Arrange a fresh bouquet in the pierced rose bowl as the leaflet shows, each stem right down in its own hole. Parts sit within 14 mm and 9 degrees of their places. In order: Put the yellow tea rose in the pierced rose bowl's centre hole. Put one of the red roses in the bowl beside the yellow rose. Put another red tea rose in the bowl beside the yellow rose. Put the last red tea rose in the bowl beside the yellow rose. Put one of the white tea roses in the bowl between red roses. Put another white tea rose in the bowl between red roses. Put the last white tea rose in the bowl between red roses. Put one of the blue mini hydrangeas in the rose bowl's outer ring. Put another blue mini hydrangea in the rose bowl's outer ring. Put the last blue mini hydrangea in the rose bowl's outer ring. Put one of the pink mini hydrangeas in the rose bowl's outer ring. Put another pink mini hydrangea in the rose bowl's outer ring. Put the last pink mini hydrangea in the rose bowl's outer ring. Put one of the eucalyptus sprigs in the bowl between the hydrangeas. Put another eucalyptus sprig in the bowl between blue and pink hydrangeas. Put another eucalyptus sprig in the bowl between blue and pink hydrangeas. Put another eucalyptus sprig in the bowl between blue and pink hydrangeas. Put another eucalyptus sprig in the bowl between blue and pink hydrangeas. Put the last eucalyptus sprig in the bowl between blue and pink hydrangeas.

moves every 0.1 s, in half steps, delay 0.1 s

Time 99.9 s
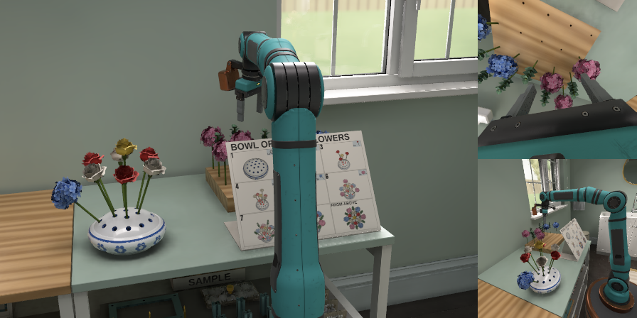C517 R511594671494598517437510423088

R606514579495490507500
R605514580496490508500
R604518579496490508500
R601524579496492508500
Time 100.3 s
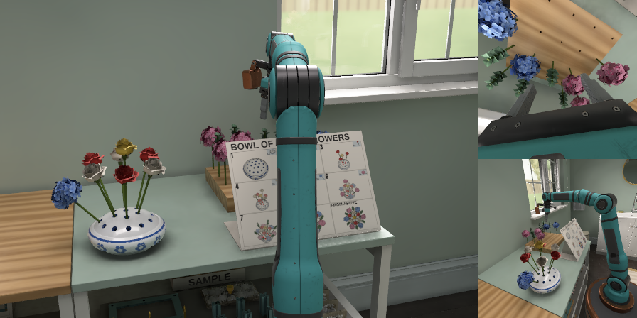C517 R526596684489598514441505419088

R589536572495492506500
R573544561496494505500
R546544542
R524536525501498502500
